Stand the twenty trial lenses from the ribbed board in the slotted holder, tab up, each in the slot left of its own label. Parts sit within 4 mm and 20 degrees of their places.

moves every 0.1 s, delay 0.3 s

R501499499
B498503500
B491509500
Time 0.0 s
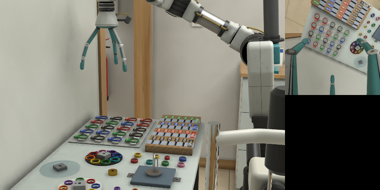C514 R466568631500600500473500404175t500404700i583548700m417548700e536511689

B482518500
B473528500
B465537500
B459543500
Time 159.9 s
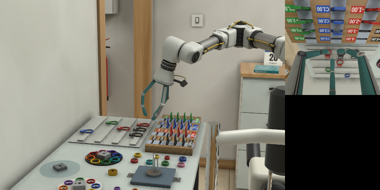C514 R504623650467594507436483425033t500477699i520512700m480511700e605545694

hold
hold
hold
hold
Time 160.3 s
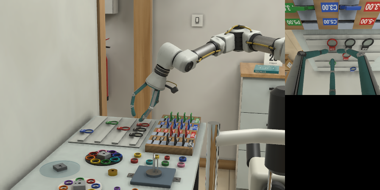C514 R494626656458590510437478425033t500477699i520512700m480511700e604549694

R500504499
R499509499
R498515499
R497517499500499500500
R498515499
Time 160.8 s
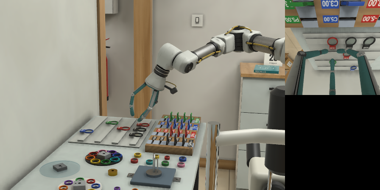C514 R494626656457590510437478425033t500477699i520512700m480511700e604550694

R499511499
R501506498
hold
R501500498
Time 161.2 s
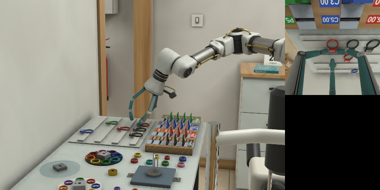C514 R493632656457590509438478425033t500477699i520512700m480511700e603552694

Rt500502500i498498500m503498500
Rt500504500i496497500m505497500
Rt500504500i496497500
Rt500499500i499499500m502499499
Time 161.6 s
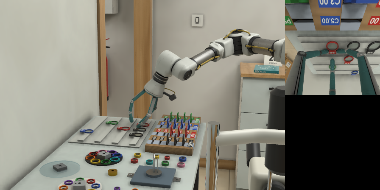C514 R493633656457590509438478425033t500477699i520512700m480511700e603553694

Rt500503499i495497498m505498498
Rm504498498
R501498499t500504499i496496498m504498499
R501491498501500502500
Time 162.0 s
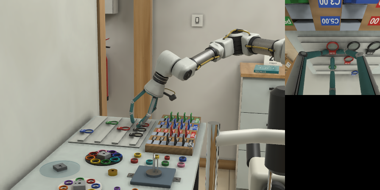C514 R493633656457590509438478425025t500480699i517510700m485508699e603553694

R501484494502500505500
R501479483502500509500i498495499e505497503
R501480470503500512500e500500500
R500485453503500515500e494506497
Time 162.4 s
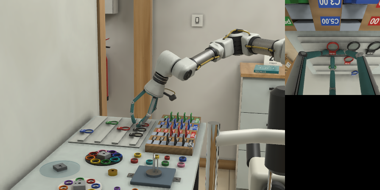C514 R493632656456589510438478425020t500481699i515511699m490506698e604552694

R498490441504500517500e485514492
R500495440503500517500e481518489
R502499447503500516500
R510505462503500513500
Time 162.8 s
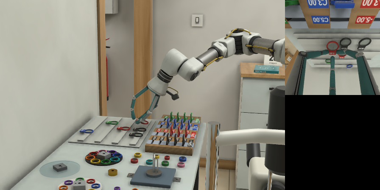C514 R492626646445583512441472424020t500481699i516510699m490506698e602553693

R517511475502500511500
R519513485
R517512492
R513505496500500502500
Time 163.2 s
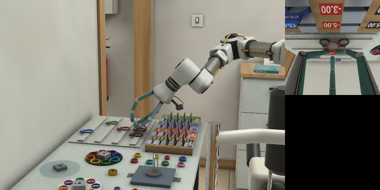C514 R493626631432572515446466423020t500481699i516510699m490506698e597560690

R510497497
R508491498500500498500
R507487498499500493500
R508485497498500487500
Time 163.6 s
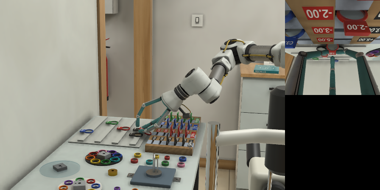C514 R498629628429568515448463423020t500481699i516510699m490506698e599564691

R509484497496500481500e495467497
R510483496495500477500
R510483496494500474500
R512484495494500474500
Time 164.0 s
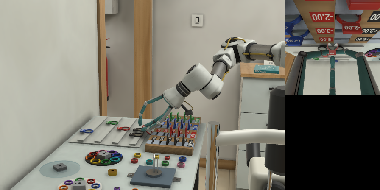C514 R500626628434574515445466423020t500481699i516510699m490506698e599558691

R514485495494500474500
R517487494494500474500
R520488492495500475500
R522490485496500482500i498495499
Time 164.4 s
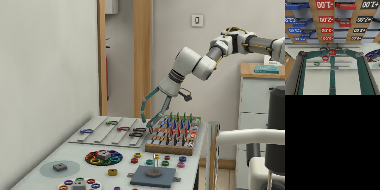C514 R505622627457590510438478425020t500481699i516510699m490506698e595547688

R522491478498500491500e495488494
R520492477500500498500e498492497
R516494480
R510496486
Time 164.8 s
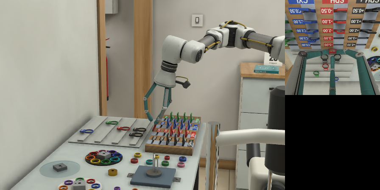C514 R512620624480598505434490426021t500481699i516510699m490506698e592542685

hold
hold
hold
hold
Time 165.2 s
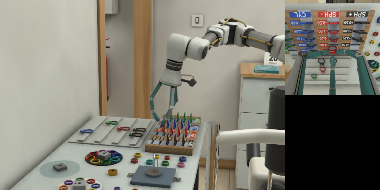C514 R517618618480598505434490426021t500481699i516509699m490506698e591540684

R500499499
R500500499499499500500
R499502500498499500500
R500503500
R500504499
R501505499
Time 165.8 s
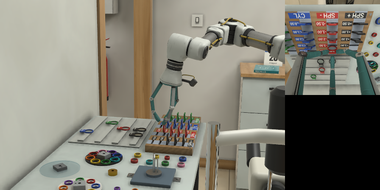C514 R517618618480598504434490425021t500481699i516509699m490506698e591541684

R501506498500499501500
R501507499
R501507499
R501507499500500500500
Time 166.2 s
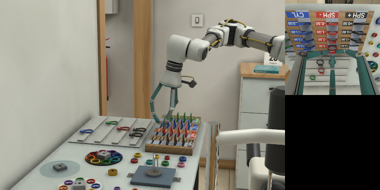C514 R517620618480598503435489425021t500481699i516509699m490506698e592542685

R500506499
R500506499
R500505499
hold
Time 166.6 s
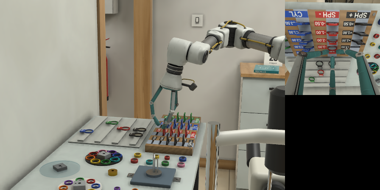C514 R517623618480598503435488425021t500481699i516509699m490506698e592544685

R501501498
hold
hold
Rt500502500i498498499
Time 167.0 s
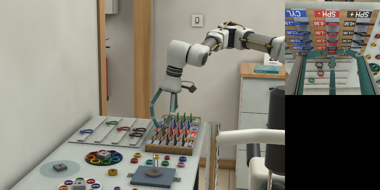C514 R517624618480598503435488425021t500481699i516509699m490506698e591544685

Rt500501500i500499500
Rt500499500i501500500m499501500
Rt500498500i502501500m498501500
Rt500497500i502501500m497501500
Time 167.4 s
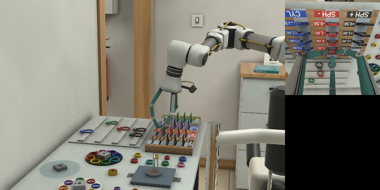C514 R517624618480598503435488425021t500480699i517510699m490506698e591544685

Ri502501500m497501500
Rm494504501
Rm494504501
R499497500m495503501
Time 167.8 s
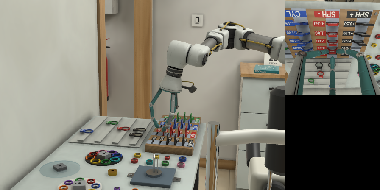C514 R517624618480598503435488425027t500477699i519511699m487507698e591544685

R494492501
R488488503
R483486506500500501500
R478489511501500503500m499501500
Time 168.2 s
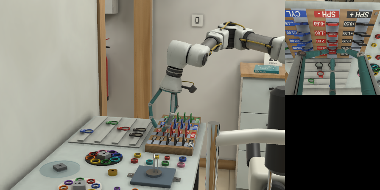C514 R516624618480598503435488425032t500477699i520511699m481511699e591544685

R474496520502501507500e505500504
R470504529503501510500
R467510536504501513500
R466512538504501513500
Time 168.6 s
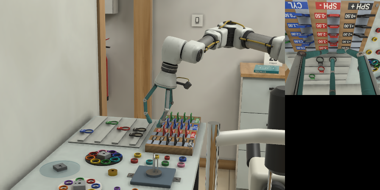C514 R510621621477597503435487425033t500477699i520512699m480512699e591543684

R467511536504501513500
R473509530503500510500
R480506521503500508500
R488504513502500506500
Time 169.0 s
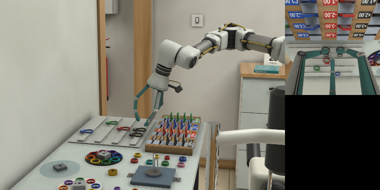C514 R498624633465593507436481425033t500477699i520511699m480512699e593547687

R494502506
R498500502
hold
hold
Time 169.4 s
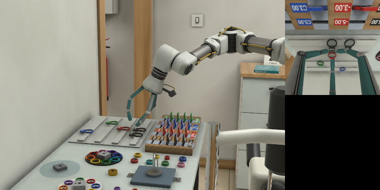C514 R492626640458590509438478425033t500477699i520511699m480512699e595550688

hold
R499503499
R498508499
R496514499
R496516499
R497515499
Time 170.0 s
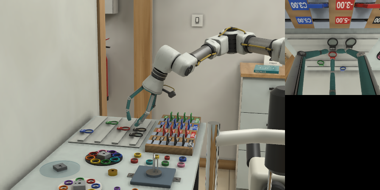C514 R491626640457590509438478425033t500477699i520511699m480512699e595551688

R499511499e498505499
Re500501500
R501502499
Ri501500500
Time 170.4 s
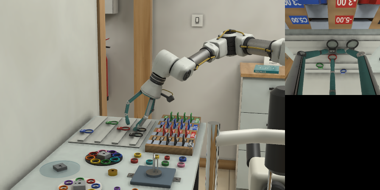C514 R490632640457590509438478425033t500477699i520511699m480512699e594553688

Rt500502500i498499500m501499500
Rt500504500i496498500m503498500
hold
Rt500504500i497498500m503498500
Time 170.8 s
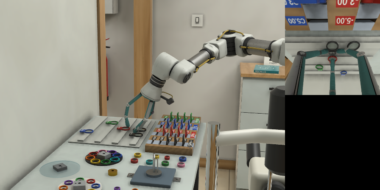C514 R490633640457590509438478425033t500477699i519511699m480512699e594553688

Rt500501500i499499500m500500501
Rt500503499i495496498m504498499
R501498498
R501491497500500503500t500504499i494495498m504497498
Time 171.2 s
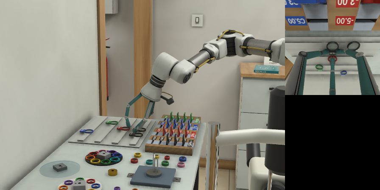C514 R490633640457590509438478425026t500481699i517511700m483510699e594553688

R502484494501500506500
R501479483502500509500i496495499m501499500
R499480469503500511500
R496485450503500512500
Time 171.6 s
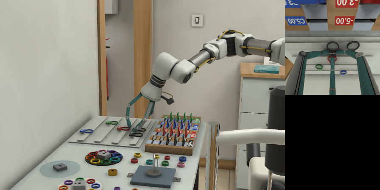C514 R490631639455589509438477425022t500481699i515511699m487507698e594553688

R494491437503500513500e473509479
R493495429503500513500e465511470
R493497429503500513500e464511467
R495499435502500512500
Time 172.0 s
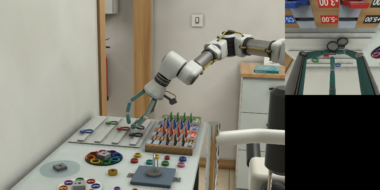C514 R488626627445582512441472424022t500481699i515511699m488507698e590554685

R499501445502500510500t500504499i497494498
R508506461502500509500
R516510474502499509500
R519513486
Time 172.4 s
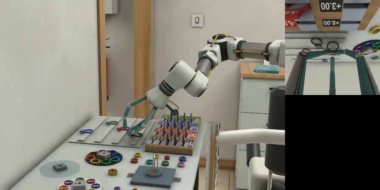C514 R486625606434574514445466423022t500481699i515510699m488507698e579558674

R517512492
R512505496
R510497497
R509491498500500497500e501490502
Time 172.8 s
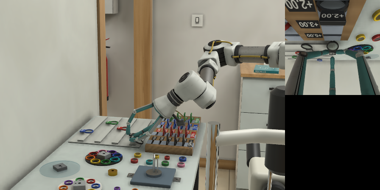C514 R490628600429568515449463422022t500481699i516510699m488507698e577563672

R508487497499500494500
R508485497497500487500
R509484496496500481500
R510483497495501476500
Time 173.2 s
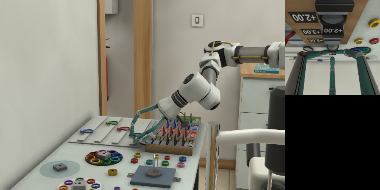C514 R493627600430570515448464422022t500481699i516510699m488507698e577562672

R511483496495500474500
R512484495494500474500
R514486495494500474500
R517487495494500474500
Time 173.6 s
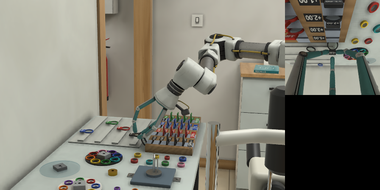C514 R497624599448584512440473424022t500481699i516510699m488507698e577554671

R520489494494500475500e494485490
R523490493
R525491493
R523492494500500498500
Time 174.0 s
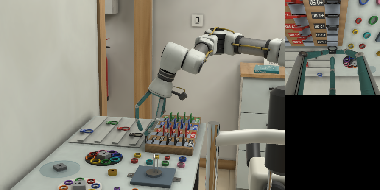C514 R503621597474596506435487425022t500481699i516510699m488507698e575548668

R518493495501500501500
R512496497
hold
hold
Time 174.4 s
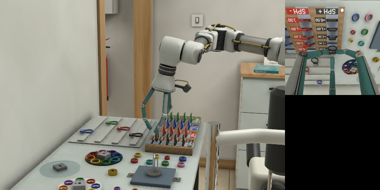C514 R511618596480598504434490426022t500481699i516510699m488507698e576545669

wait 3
R501500498500498501500
R501502497501497501500
R501504498
R501506498i497494499
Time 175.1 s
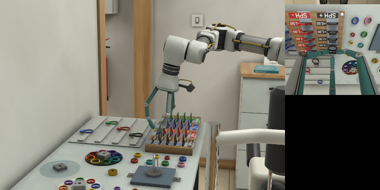C514 R512618595480598505434490425022t500481699i516510699m488507698e576545670

R501506498
R501506498
R501506499
R501507499
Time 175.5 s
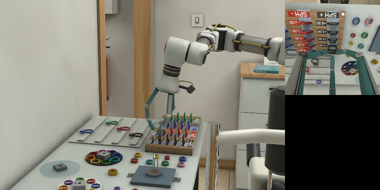C514 R512620595479598505436490424022t500481699i516510699m488507698e576546670

R501507499
R501507499
R501507499
R501506499
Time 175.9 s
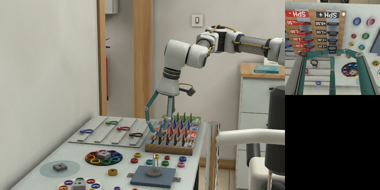C514 R512622595479598505436490424022t500481699i517510700m488507698e576548670

hold
hold
hold
Rt500502499i498497499
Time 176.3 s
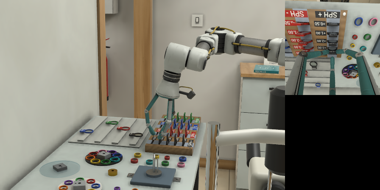C514 R513624595479598505436490424022t500481699i516510700m488507698e576549670

Rt500501500i500499500
Rt500499500i501500500m499501500
Rt500498500i502501500m498501500
Rt500497500i502501500m497501500
Rt500497500i502501500m497501500
